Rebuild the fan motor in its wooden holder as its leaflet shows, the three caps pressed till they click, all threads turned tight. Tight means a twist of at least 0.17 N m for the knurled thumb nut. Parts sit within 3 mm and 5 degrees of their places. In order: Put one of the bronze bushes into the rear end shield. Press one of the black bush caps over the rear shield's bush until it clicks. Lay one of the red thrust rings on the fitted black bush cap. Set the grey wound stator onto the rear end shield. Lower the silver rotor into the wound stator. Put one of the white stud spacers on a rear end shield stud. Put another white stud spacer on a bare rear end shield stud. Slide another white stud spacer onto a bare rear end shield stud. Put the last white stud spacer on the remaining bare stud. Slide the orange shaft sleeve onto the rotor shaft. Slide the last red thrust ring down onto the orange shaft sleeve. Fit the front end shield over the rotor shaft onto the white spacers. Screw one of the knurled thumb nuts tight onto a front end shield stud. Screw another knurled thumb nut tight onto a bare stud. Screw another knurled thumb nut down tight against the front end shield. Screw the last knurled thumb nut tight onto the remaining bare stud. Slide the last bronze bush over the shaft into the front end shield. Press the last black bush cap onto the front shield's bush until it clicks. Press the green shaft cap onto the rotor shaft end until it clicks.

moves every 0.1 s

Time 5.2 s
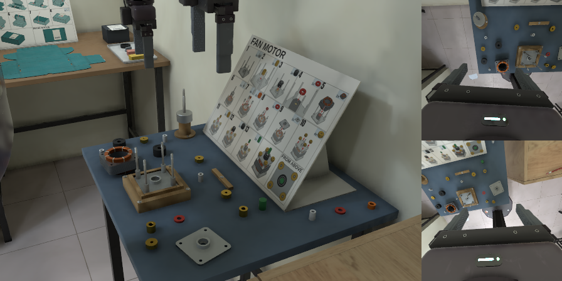C526 R500548420500600500532500405110e461457347 L461573506500600500532500405110e390483495

R499499498 L499499499
R499497498 L499496499
R499490499e501492503 L499489498e502490500
R499481499e501483503 L499481498e503481500
R499476498e501479502 L499476498e503478500
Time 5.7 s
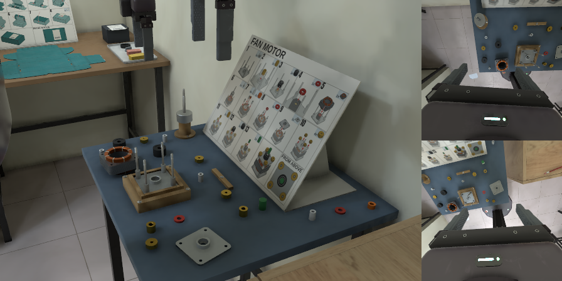C526 R500542420500600500532500405110e461452347 L461567506500600500532500405110e389479494

R499476498e501480502 L499475498e502479500
R500478498e501481503 L499478499e503479500
R500484499e503482504 L499484499e504481501
hold
hold
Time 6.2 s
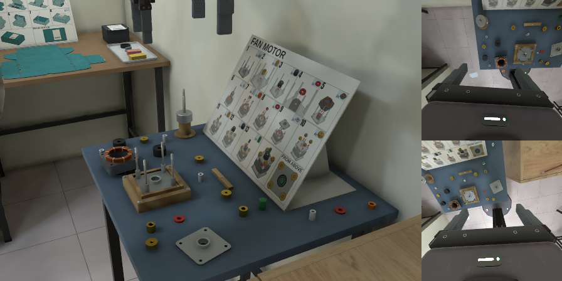C526 R500534420500600500532500405110e462443348 L461559506500600500532500405110e390469495

R499500498
hold
hold
hold
B500504503
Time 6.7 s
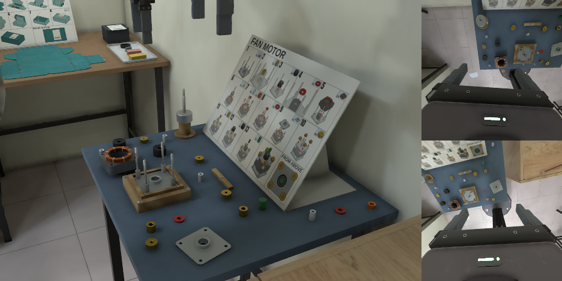C526 R500534420500600500532500405110e461443347 L461559506500600500532500405110e389469495

B501511508
B501519514
B501527519
B501534524
B502540528
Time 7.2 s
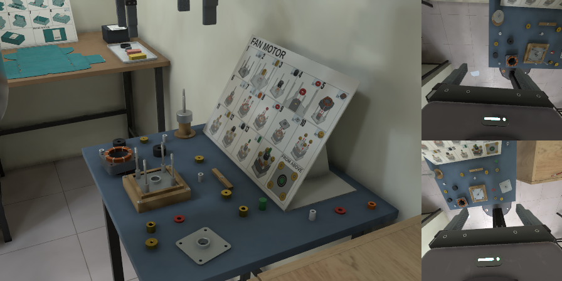C526 R493534440500600500539500408110e459443362 L448559523500600500539500408110e379469505

B502545532
B501549534
B501551536
B501552537
B501553538
